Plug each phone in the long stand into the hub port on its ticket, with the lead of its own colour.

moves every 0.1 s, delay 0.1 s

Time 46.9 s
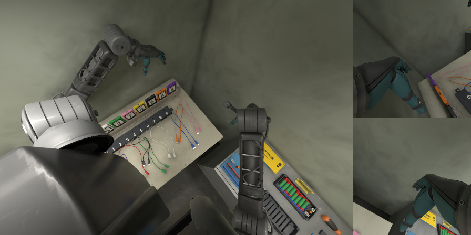C572 R574638296500600500580500559096t515488623i521606624m504606625r487607622e561626197 L473631358500600500420500441096t515512623i521394624m504394625r487393622e387622298

hold
Lm500502500
Li498500500m500519499r500511501
Li496500500m500544485r500542494
Li495500500m502556462r502564467
Lm502542456r503552448
Li498500500m502519468r503525455
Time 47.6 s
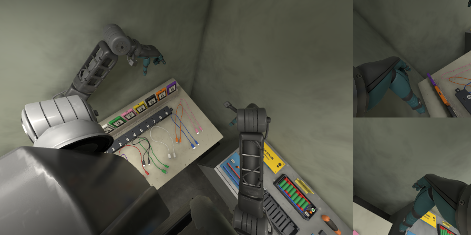C572 R574638296500600500580500559096t515488623i521606624m504606625r487607622e561626197 L473631358500600500420500441073t515512623i516395624m505452592r489456592e387622298

Lr501504475
Lm500501493
Lm500500495r500499496
R500498500 L500498500
R500493500e500493500 L500493500e500493500
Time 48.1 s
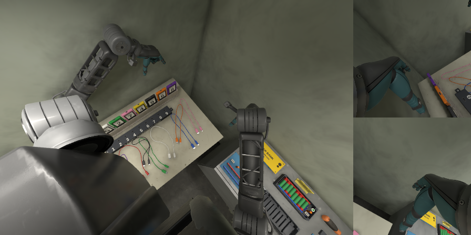C572 R574638296500600500580500559096t515488623i521606624m504606625r487607622e561626197 L473631358500600500420500441072t515512623i516395624m506456575r490460567e387622298

R500486500e500485500 L500486500e500485500
R500479500e500479500 L500479500e500479500
R500475500e500477501 L500475500e500478502
R500473500e501477502 L500473500e501477503
R500475500e500478501 L500475500e500478502
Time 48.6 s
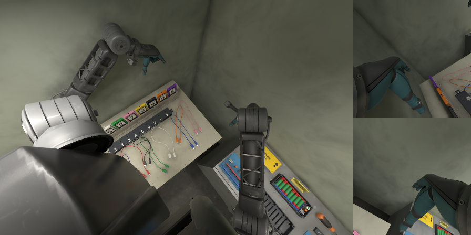C571 R576631298500600500580500560096t515488623i521606624m504606625r487607622e563621200 L474624359500600500420500440072t515512623i516395624m506456574r490459566e388616300

R500478500e500479500 L500478500e500479500
R500480500e500479500 L500479500e500479500
R500481500e500479500 L500481500e500479499
R500479500e500479500 L500480500e500479500
R500479500e500479500 L500480500e500479500
